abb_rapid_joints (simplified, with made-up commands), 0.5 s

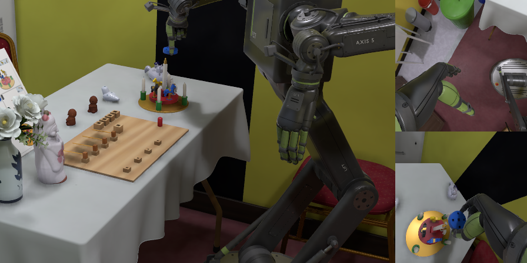R joints 102 108 -116 131 -134 102 -58, 233 -533 945, 1 -1 -100, -15 -99 1, 31, tips 15 12 125, 15 72 125, 7 44 63, -10 43 56, -22 41 51. L joints 65 132 -69 137 101 -77 41, 140 430 1030, -46 -32 -83, -68 -47 56, 96, tips 15 12 123, 21 -106 124, 4 -106 125, -13 -107 122, -28 -104 102. Torso joints 452. Base. Camera 721 1685 1635, -24 -88 -41, -97 24 6
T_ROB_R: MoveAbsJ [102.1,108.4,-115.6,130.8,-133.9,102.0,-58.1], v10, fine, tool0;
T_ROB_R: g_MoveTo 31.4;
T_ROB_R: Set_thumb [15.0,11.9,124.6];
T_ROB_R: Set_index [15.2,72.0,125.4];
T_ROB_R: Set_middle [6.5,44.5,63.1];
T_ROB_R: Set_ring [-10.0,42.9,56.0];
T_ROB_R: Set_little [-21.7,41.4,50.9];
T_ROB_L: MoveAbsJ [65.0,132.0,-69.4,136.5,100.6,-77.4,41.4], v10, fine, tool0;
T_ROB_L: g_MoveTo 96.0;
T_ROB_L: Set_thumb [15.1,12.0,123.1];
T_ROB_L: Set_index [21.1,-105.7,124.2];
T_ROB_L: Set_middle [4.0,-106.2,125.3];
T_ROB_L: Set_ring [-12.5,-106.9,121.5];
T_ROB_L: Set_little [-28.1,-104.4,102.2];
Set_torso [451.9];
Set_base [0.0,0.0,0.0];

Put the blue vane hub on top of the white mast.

T_ROB_R: MoveAbsJ [101.8,104.3,-117.3,130.2,-132.9,102.1,-53.9], v40, fine, tool0;
T_ROB_R: g_MoveTo 16.4;
T_ROB_R: Set_thumb [16.9,38.6,119.7];
T_ROB_R: Set_index [18.6,46.4,117.9];
T_ROB_R: Set_middle [6.5,44.0,63.5];
T_ROB_R: Set_ring [-10.1,43.2,55.8];
T_ROB_R: Set_little [-21.0,40.6,51.7];
Set_base [0.0,0.1,0.0];
